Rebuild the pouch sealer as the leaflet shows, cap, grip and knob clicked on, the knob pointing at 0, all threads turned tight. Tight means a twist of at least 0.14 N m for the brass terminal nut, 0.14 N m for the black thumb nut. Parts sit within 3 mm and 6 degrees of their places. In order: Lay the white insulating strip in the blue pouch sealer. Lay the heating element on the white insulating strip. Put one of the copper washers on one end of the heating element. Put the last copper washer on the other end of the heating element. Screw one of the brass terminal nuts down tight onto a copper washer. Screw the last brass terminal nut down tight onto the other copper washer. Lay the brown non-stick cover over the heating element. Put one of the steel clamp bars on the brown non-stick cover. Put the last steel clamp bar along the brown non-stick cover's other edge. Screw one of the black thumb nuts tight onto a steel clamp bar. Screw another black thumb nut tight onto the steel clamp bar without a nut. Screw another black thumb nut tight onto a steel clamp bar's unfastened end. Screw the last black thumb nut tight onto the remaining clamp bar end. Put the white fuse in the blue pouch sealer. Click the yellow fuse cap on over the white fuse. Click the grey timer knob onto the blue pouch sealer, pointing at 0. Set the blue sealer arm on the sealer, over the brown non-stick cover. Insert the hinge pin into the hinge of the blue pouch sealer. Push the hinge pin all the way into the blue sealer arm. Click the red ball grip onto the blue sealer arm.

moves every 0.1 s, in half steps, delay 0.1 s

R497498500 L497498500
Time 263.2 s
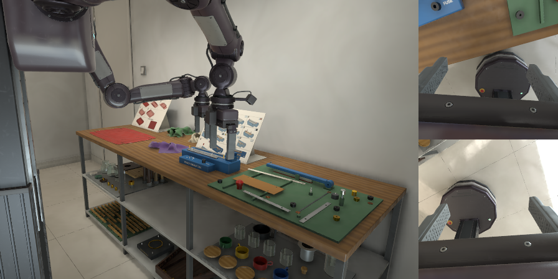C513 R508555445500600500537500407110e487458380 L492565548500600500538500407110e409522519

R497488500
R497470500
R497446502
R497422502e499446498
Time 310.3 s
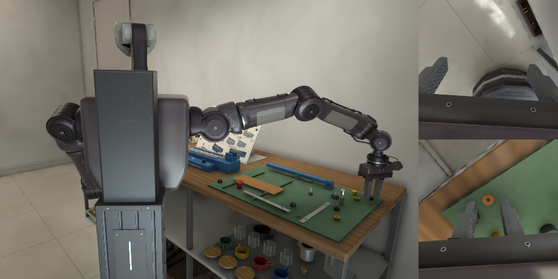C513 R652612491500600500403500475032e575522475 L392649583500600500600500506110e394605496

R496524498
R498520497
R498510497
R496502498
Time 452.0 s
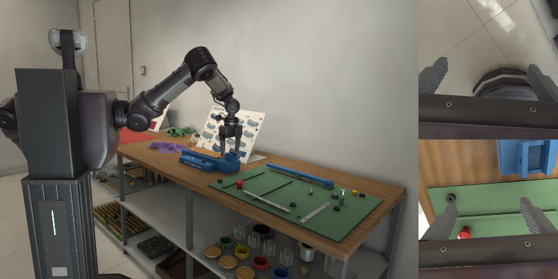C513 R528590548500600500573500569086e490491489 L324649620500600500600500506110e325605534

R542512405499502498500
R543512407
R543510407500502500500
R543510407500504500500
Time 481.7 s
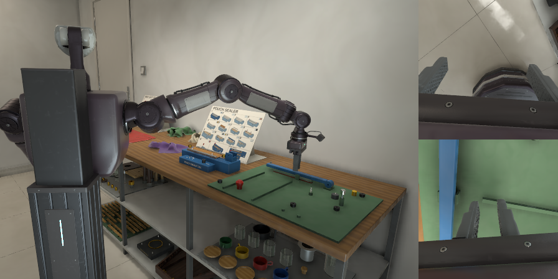C513 R594599536500600499449500414025e514512511 L336649607500600500600500507110e338605520

B494490500
B488480500
B481470500
B475461501
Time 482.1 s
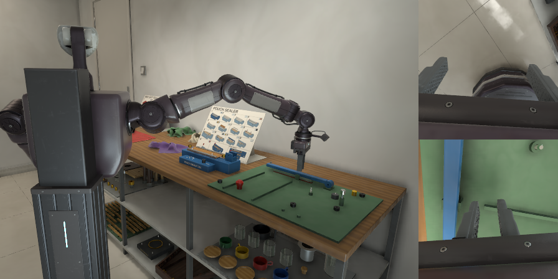C513 R602599532501600499449500414025e523513506 L344649602500600500600500507110e346605515

B472454501
B469449501
B467447500
B467447500
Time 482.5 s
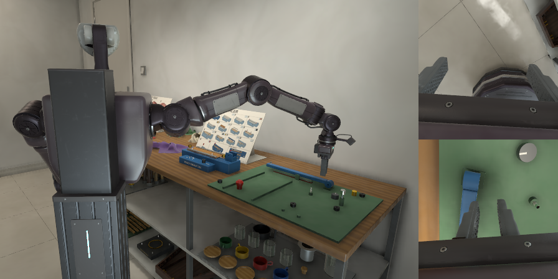C513 R628600518500600499449499414025e545513495 L370649589500600500600500507110e368605503

B469450501
B472454501
B476461500
B481469500
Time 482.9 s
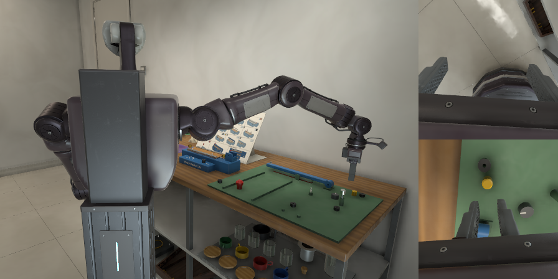C513 R646600509500600500449500414025e566512484 L387648579500600500600500507110e389605492

B487479500
B494489500
hold
hold
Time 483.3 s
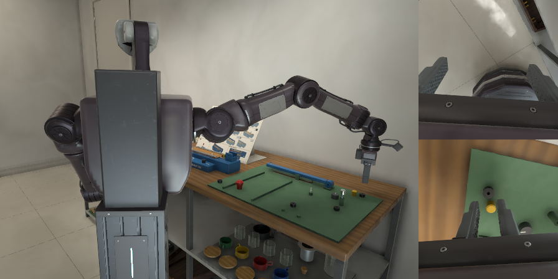C513 R652599506500600499449500414025e572512481 L393649576500600500600500507110e396605489

hold
hold
hold
hold
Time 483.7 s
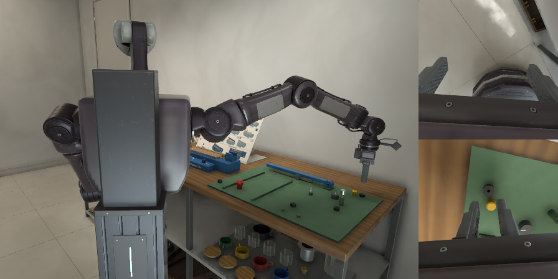C513 R652599506500600499449500414025e572512481 L393649576500600500600500507110e395605489

hold
hold
hold
R498500497500500500509
R498510497
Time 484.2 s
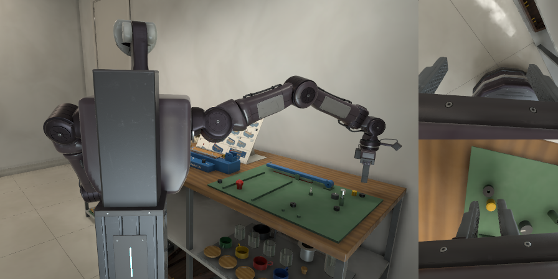C513 R652599506500600499449500414025e572512481 L393649576500600500600500507110e396605489

R498520497
R498526497
R498528497
R498528497502500499500
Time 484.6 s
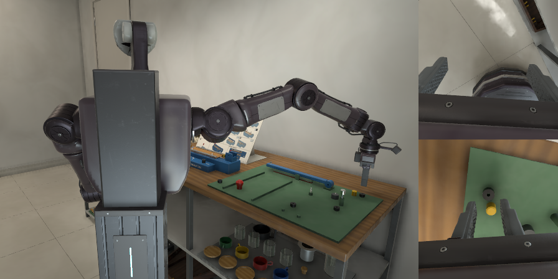C513 R652604506500600499449499414034e573515481 L393649576500600500600500507110e396605489

R498528497
R498528497
R498526497
R496524498
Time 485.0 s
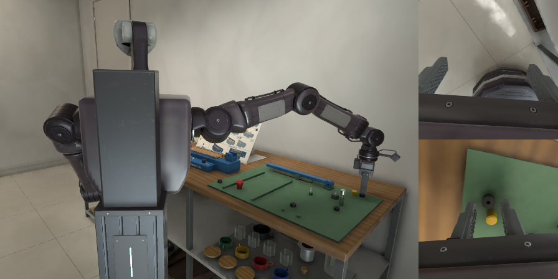C513 R652611506500600500449500414034e574519481 L393649576500600500600500507110e396605489

R496520498
R498510497
hold
hold
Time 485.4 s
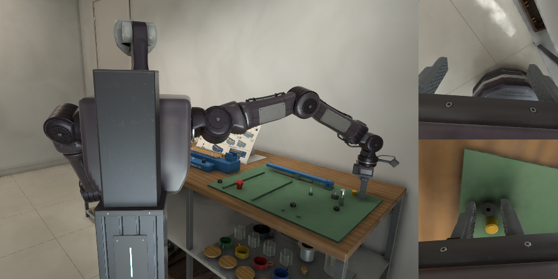C513 R652615506500600500449500414034e575521481 L393649576500600500600500507110e396605489

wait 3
R496496498
hold
R496496498
hold
hold
R496498498500500500467
hold
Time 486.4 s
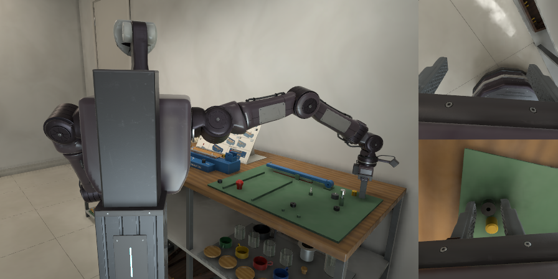C513 R652615506500600500449500414034e575521481 L393649576500600500600500507110e396605489

hold
hold
hold
hold
hold
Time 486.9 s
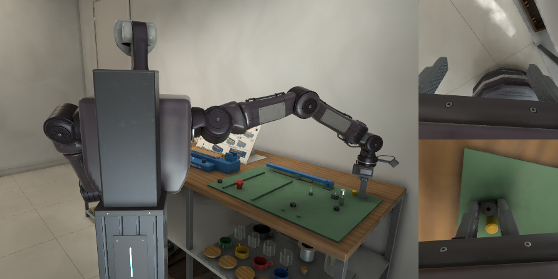C513 R652615506500600500449500414020e575521481 L393649576500600500600500507110e396605489

hold
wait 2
R496478495
R496458498
R489440505
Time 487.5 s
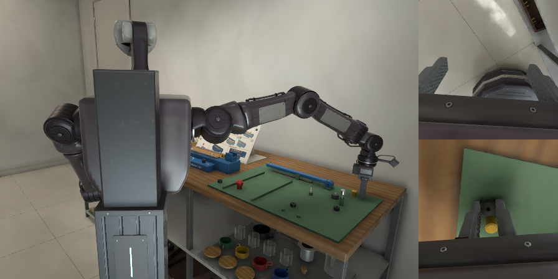C513 R652611506500600500449500414020e574518481 L393649576500600500600500507110e396605489

R477434512500498500500
R456444532500496500500
R433464551500494500500
R423482564500494500500
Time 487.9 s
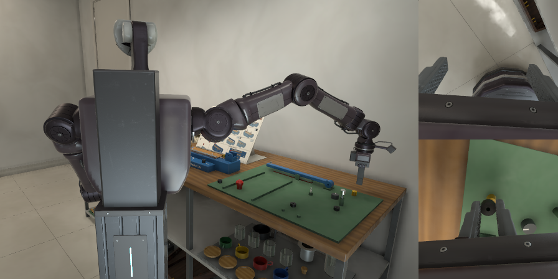C513 R645601511501600500451500413020e569505481 L393649576500600500600500507110e395605489

R421490565501494502500
R421494565500494503500e481476511
R419492566500494500500
R419492566500494500500
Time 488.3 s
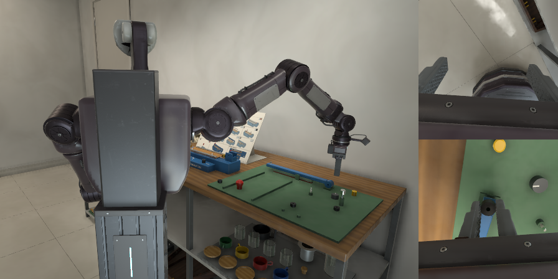C513 R628599526500600500455500411020e564497483 L393649576500600500600500507110e396605489

R419492566501494502500
R418494564501494502500
R419494566500494500500
R419494566500494500500
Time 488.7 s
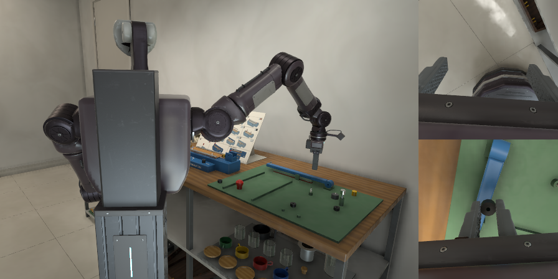C513 R610598541500600500459500409020e559493488 L393649576500600500600500507110e396605489

R421494565500494500500
R421492565501492502500
R419492566501492502500
R419494566500494500500e489510533
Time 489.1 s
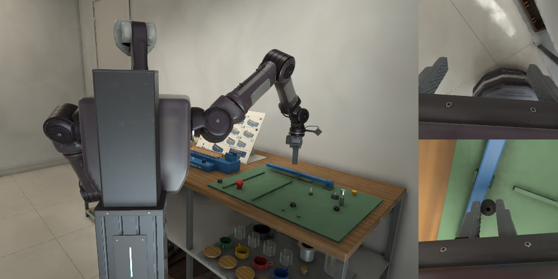C513 R593597555500600500464500407020e554491494 L393649576500600500600500507110e396605489

R419494566500494500500e496520532
R421494565503494500500e490518537
R421494565501494502500e486520542
R421492565500494500500e485526548
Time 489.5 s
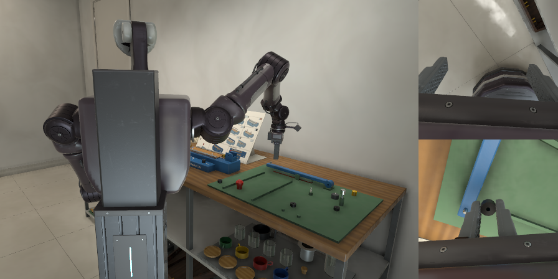C513 R575596570500600500469500405020e552495501 L393649576500600500600500507110e396605489

R423492564500494500500e479528550
R431494555500494500500e475524548
R441494545501494502500
R456494535503496500500
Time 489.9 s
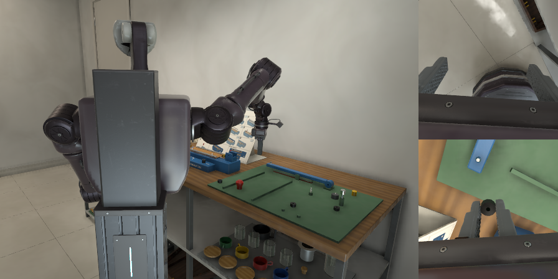C513 R559595583500600499473499404020e547499511 L393649576500600500600500507110e396605489

R468496524
R483498510
hold
R499498498
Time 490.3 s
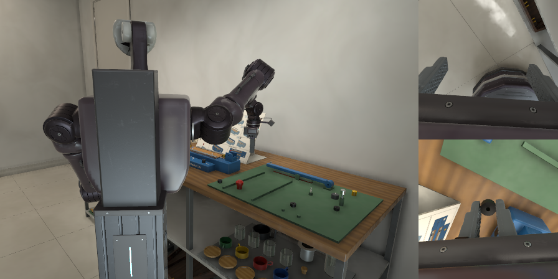C513 R554595588500600500474500403020e544499513 L393649576500600500600500507110e396605489

hold
hold
hold
B501504500
B505514500
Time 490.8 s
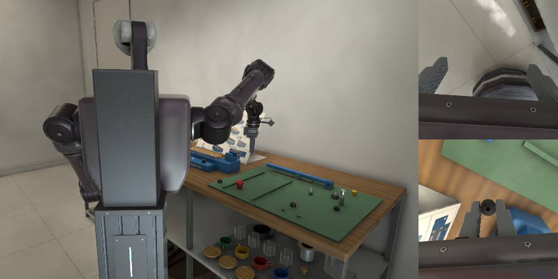C513 R554595588499600501474500403020e544499513 L393649576500600500600500507110e395605489

B510527499
R490494500 B515540499
B518550499
R494496499499500498500 B520554498
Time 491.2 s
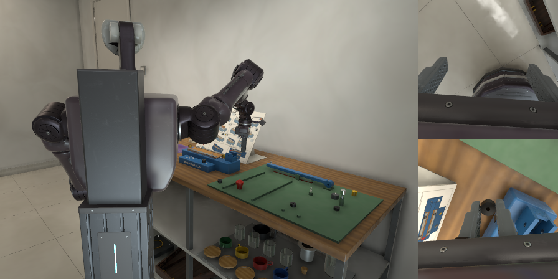C513 R537595593500600500474500403020e527499518 L377649581500600500600500507110e379605494

B519552498
B517547499
B514538499
B510525499
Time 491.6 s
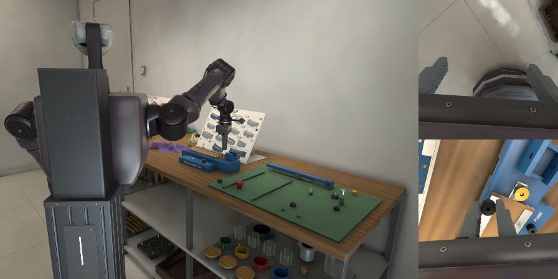C513 R516595598500600500473500404020e506499524 L356649588500600500600500506110e358605500

B504510500
hold
hold
hold
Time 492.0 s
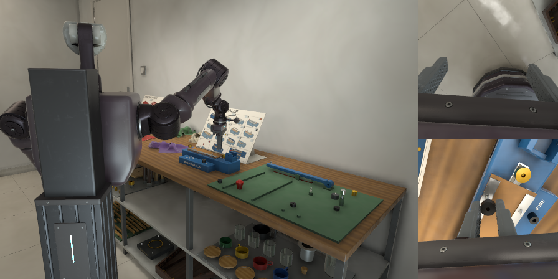C513 R515595599500600500473500404020e504499524 L354648588500600500600500506110e355605501

hold
hold
hold
hold
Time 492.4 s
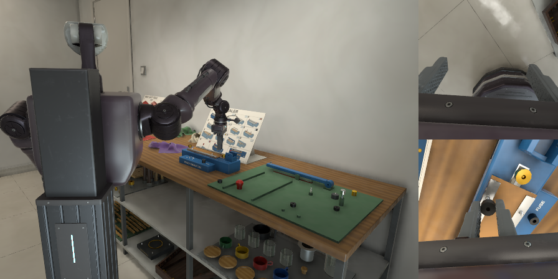C513 R514595599500600500474500404020e504499525 L353649588500600500600500506110e355605501

hold
hold
R499500498
R500502500
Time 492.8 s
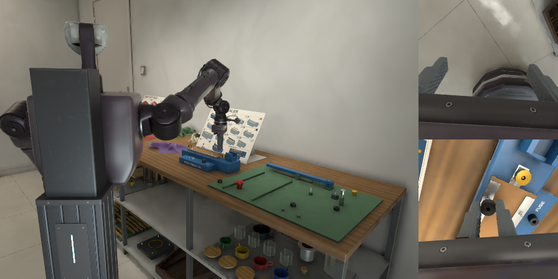C513 R514595599500600500473500404020e504500525 L354649588500600500600500506110e355605501

R499506498
R499508498
R499510498
R498510497
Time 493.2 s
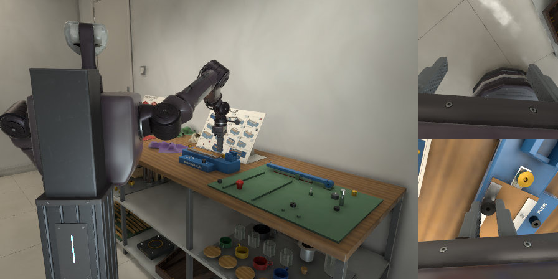C513 R514598599500600500473500404020e504501525 L354649588500600500600500506110e355605501

R498510497
R498510497
hold
hold
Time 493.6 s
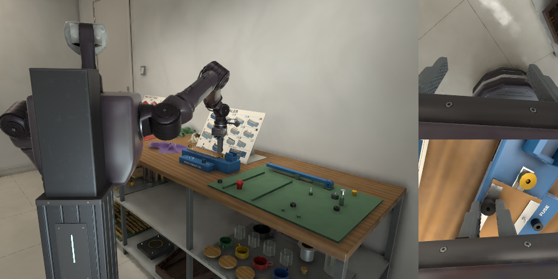C513 R514599599500600500474500404020e504501526 L354649588500600500600500506110e355605501

R500502497500544500500
R499502498500588500500
R500502497500604500500
R500502497500606500500
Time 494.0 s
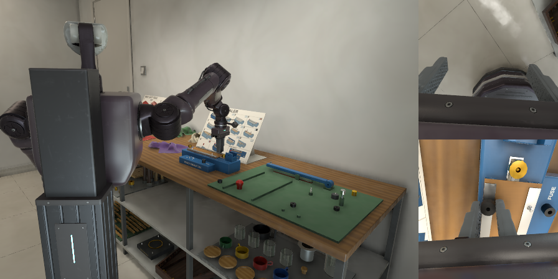C513 R514599600500600500429500429020e506504526 L354649588500600500600500506110e355605501

R500502497500606500500e515530507
R500502497500606500500
R499502496500608500500
R499502496500608500500
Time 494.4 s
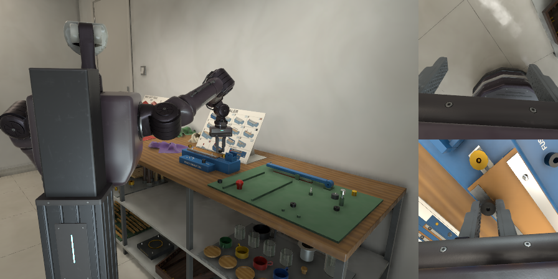C513 R515599600500600500400500501020e510509526 L354649588500600500600500506110e355604501

R499502496500606500500
R499502496500606500500e496506508
R499502496500606500500
R499502496500606500500e495504506
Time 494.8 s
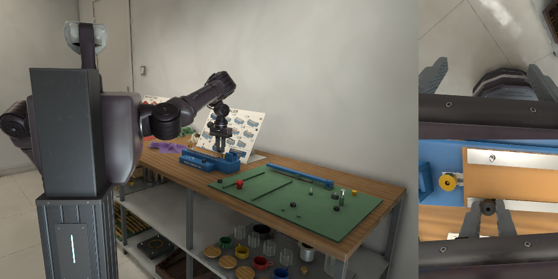C513 R515599600500600500431500572020e511511526 L353649588500600500600500506110e355604501

R499502496500606500500e491500509
R499502496500606500500
R499502496500606500500e496504508
R498502497500606500500e492498506
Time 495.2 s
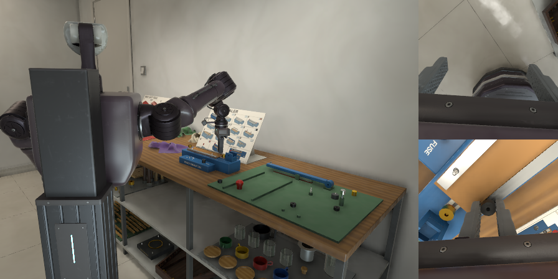C513 R515599599500600500504500600020e511510526 L354649588500600500600500506110e355605501

R498502497500606500500
R498502497500606500500e496506508
R498502497500606500500e494498505
R498502497500606500500
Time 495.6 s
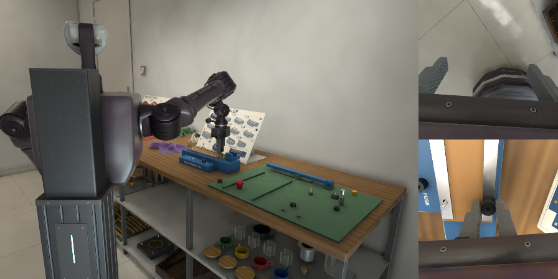C513 R515599599500600500574500567020e511510526 L354649588500600500600500506110e355605501

R498502497500606500500e496504505
R498502497500606500500
R498502497500606500500e495502506
R498502497500606500500e494498505
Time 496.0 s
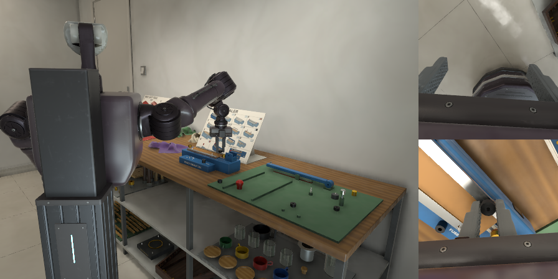C513 R515599599500600500600500494020e511510526 L354649588500600500600500506110e355605501

R498502497500606500500
R499502498500600500500e498508507
R499502498500562500500
R499502498500522500500
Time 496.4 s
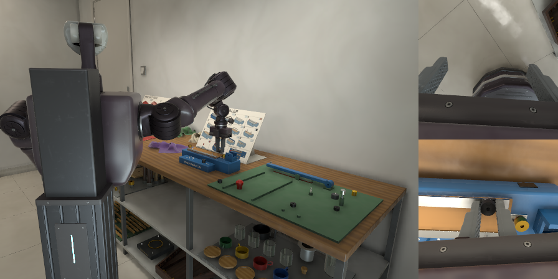C513 R514599599500600500575500434020e511511526 L353649588500600500600500506110e355604501

hold
hold
R499502498500500500510
R499502498500500500506
hold
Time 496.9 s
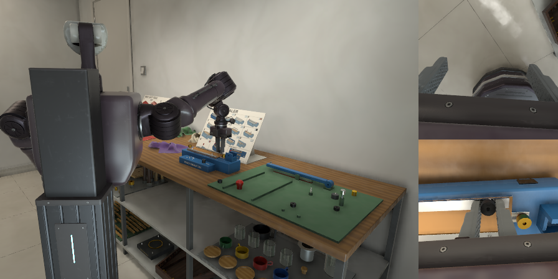C513 R514599599500600500574500433027e511511526 L354649588500600500600500506110e355604501

hold
hold
hold
R499496496502476499500
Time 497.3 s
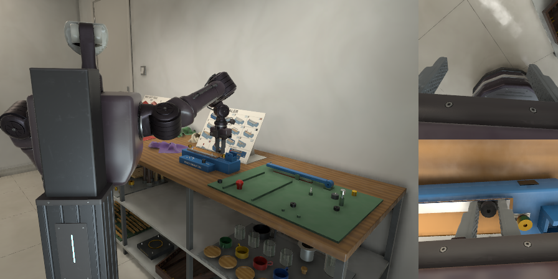C513 R514600599500600500576500435026e511511526 L353649588500600500600500506110e355604501

R499496496502436499500
R498496497500408500500
R498498497500398500500
R499498498500396500500
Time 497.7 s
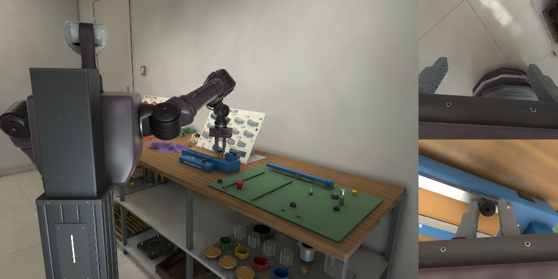C513 R515600599500600500599500488026e509507525 L354649588500600500600500506110e355604501

R499498498499396498500
R499496498500396500500
R498498497500398500500
R499498496500398500500
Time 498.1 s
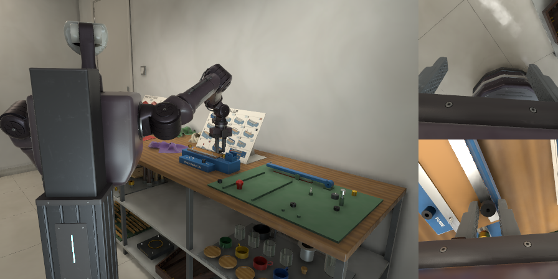C513 R515600599500600500579500562026e506503526 L354649588500600500600500506110e355604501

R500498497500398500500e488496507
R499496498502398499500e498506507
R499498498502396499500e498506507
R499498498500396500500e493502508
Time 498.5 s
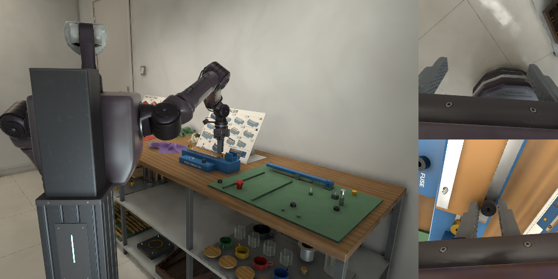C513 R515600599500600500512500599026e505502526 L354649588500600500600500506110e355605501

R497498500500396500500e493504508
R499498498500398500500e498508507
R498498497500398500500e498506507
R498496497500396500500e495502506
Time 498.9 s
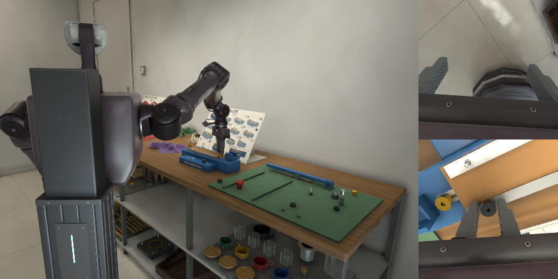C513 R515600599500600500438500579026e505502526 L354649588500600500600500506110e355605501

R499496498500396500500e493502508
R499498498500396500500e495504506
R496498498500398500500e496504505
R496498498500398500500e496504505
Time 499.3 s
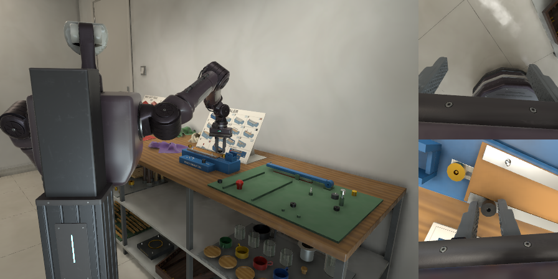C513 R515600599500600500401500512026e504502526 L354649588500600500600500506110e355604501

R499498498500396500500e496504505
R498498497500396500500e496504505
R498498497500398500500e496504505
R498496497500398500500e496504505
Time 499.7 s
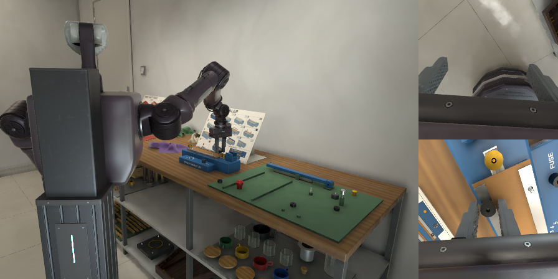C513 R514600599500600500421500438026e504502526 L354649588500600500600500506110e355604501

R498496497500396500500e496504505
R498498497500396500500
R499498498500396500500
R499496498500420500500e485494506
